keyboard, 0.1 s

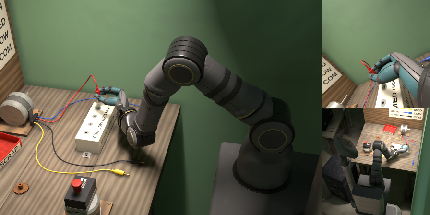R -186 855 1148, -91 3 40, 40 -3 91, 9, tips 13 29 104, 17 51 106, 4 50 105. Base. Camera 960, 0 62 78, 100 0 0

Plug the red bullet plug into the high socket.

> f2 x9
